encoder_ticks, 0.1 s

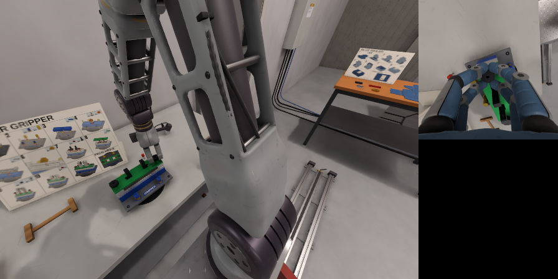R joints 1 17 127 0 35 -163, 689 -6 124, 1 0 -100, -95 31 -1, 0, tips 18 -7 147, 18 8 147, -18 10 147, -18 -9 147. Torso joints 435. Base. Camera 258 129 564, 51 -54 -66, -73 -69 0
2057,2247,3493,2047,2446,199,0,18,-7,147,18,8,147,-18,10,147,-18,-9,147,435,0,0,2048

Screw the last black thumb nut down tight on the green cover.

2056,2248,3494,2044,2443,521,0,18,-1,144,18,-1,142,-18,-1,142,-18,0,142,435,0,0,2048
